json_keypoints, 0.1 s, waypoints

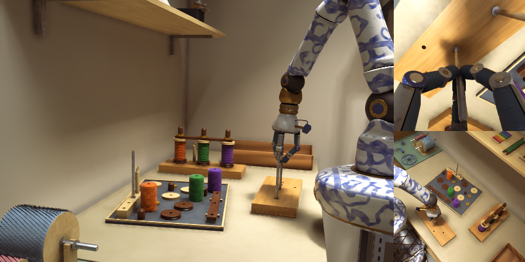R 333 -183 918, 8 2 -100, 96 27 8, 3, tips 0 -10 146, 8 4 146, -8 4 146. Base. Camera 258 1121 1189, 27 -95 -14, -96 -27 2
{"arm": {"points": [323.4, -185.7, 1037.5, 322.3, -186.2, 917.0, 343.9, -180.1, 918.9], "thumb": [0.0, -9.7, 145.7], "index": [7.8, 4.3, 145.8], "middle": [-8.3, 4.3, 145.7]}, "base": [0.0, 0.0, 0.000]}

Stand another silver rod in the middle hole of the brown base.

{"arm": {"points": [323.4, -185.6, 1025.2, 323.3, -185.9, 904.8, 343.0, -180.3, 906.5], "thumb": [0.0, 1.9, 139.6], "index": [-5.5, -4.2, 136.8], "middle": [5.3, -3.7, 137.0]}, "base": [0.5, -0.1, 0.001]}
